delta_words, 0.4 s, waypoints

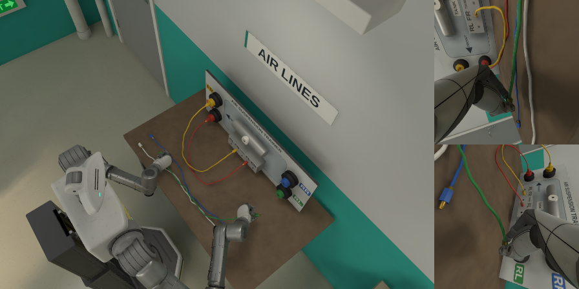R 203 1615 529, 66 74 13, -25 5 97, 1, tips 17 39 135, 17 63 137, 7 49 67, -11 47 60. L -279 1669 888, -35 53 77, -91 0 -41, 2, tips 16 -35 136, 18 -59 136, 7 -47 72, -11 -44 63. Base. Camera 2493, 1 87 50, 100 -1 0

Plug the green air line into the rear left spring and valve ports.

R left 1 up 7 away 7 ccw 2 tipleft 1 close 1t510523492i504475491m500500500r500500499 L right 6 up 36 near 16 tipnear 2 cw 8 tipleft 1 close 2t503472490i504525490m500499496r500498497 B500500500
